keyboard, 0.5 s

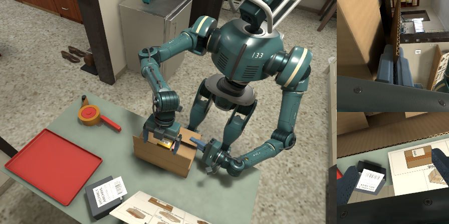R 7 661 361, -7 98 -19, 92 -1 -39, 110. L 152 770 447, -78 9 61, 13 -95 29, 3. Base. Camera 893, 4 79 62, 100 -6 0

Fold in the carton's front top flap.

R> d7 f33 w16 k2 j1 L> x3
